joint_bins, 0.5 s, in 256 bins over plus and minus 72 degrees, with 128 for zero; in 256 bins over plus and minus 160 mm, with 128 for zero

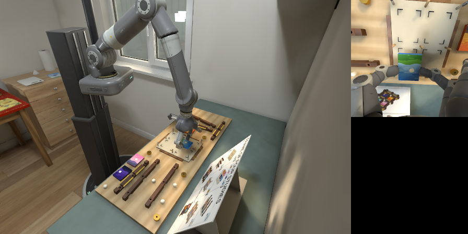R joints 12 49 -5 110 4 25 -100, 538 -141 90, 0 0 -100, 37 93 0, 46, tips 0 -37 159, 30 126 155, 0 33 160, -30 126 156. Torso joints 885. Base. Camera 622 -885 729, -15 83 -54, 98 19 1

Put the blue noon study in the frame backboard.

130 130 128 127 129 127 127 53 128 128 128 128 128 128 128 128 128 128 128 128 128 128 128 128
